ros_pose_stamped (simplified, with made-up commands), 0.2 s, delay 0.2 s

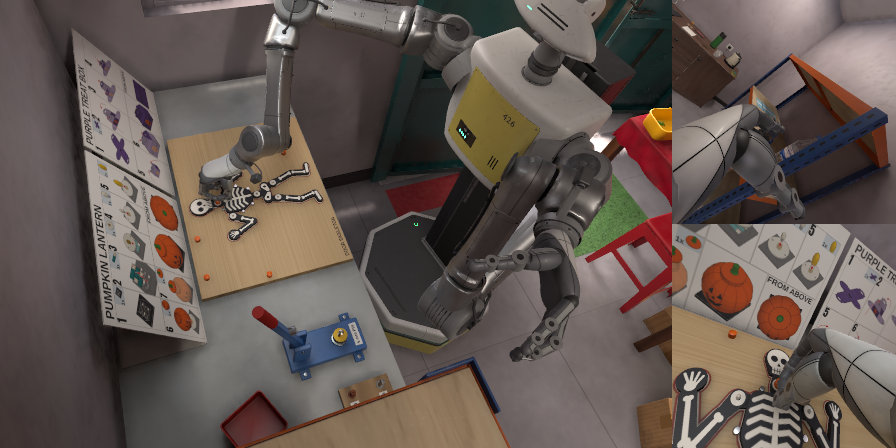R 715 -293 40, 10 7 -99, 89 -45 6, 0, tips 19 43 120, 20 55 121, 7 47 70, -11 45 62. L 552 380 575, 99 -14 -2, -14 -99 8, 104, tips 9 10 133, 25 -112 135, 7 -113 135, -11 -113 131. Base. Camera 899 434 1108, -34 -40 -85, -85 51 11
right_pose: {position: {x: 0.7147, y: -0.2931, z: 0.0397}, orientation: {x: -0.848, y: -0.526, z: -0.063, w: 0.005}}
right_gripper: {position: 0.0000}
right_thumb: {thumb_x: 0.0187, thumb_y: 0.0434, thumb_z: 0.1202}
right_index: {index_x: 0.0201, index_y: 0.0549, index_z: 0.1211}
right_middle: {middle_x: 0.0070, middle_y: 0.0473, middle_z: 0.0705}
right_ring: {ring_x: -0.0107, ring_y: 0.0455, ring_z: 0.0621}
left_pose: {position: {x: 0.5524, y: 0.3797, z: 0.5747}, orientation: {x: 0.715, y: -0.023, z: 0.694, w: 0.076}}
left_gripper: {position: 0.1037}
left_thumb: {thumb_x: 0.0088, thumb_y: 0.0099, thumb_z: 0.1331}
left_index: {index_x: 0.0249, index_y: -0.1125, index_z: 0.1348}
left_middle: {middle_x: 0.0065, middle_y: -0.1125, middle_z: 0.1353}
left_ring: {ring_x: -0.0114, ring_y: -0.1132, ring_z: 0.1313}
base: {forward: 0.0000, left: 0.0000, turn_left: 0.000}

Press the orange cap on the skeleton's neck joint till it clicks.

right_pose: {position: {x: 0.7138, y: -0.2928, z: 0.0373}, orientation: {x: -0.848, y: -0.526, z: -0.056, w: 0.007}}
right_thumb: {thumb_x: 0.0187, thumb_y: 0.0464, thumb_z: 0.1202}
right_index: {index_x: 0.0201, index_y: 0.0544, index_z: 0.1211}
right_middle: {middle_x: 0.0069, middle_y: 0.0487, middle_z: 0.0700}
right_ring: {ring_x: -0.0107, ring_y: 0.0457, ring_z: 0.0629}
left_pose: {position: {x: 0.5557, y: 0.3787, z: 0.5742}, orientation: {x: 0.715, y: -0.023, z: 0.694, w: 0.075}}
base: {forward: 0.0001, left: -0.0002, turn_left: 0.000}
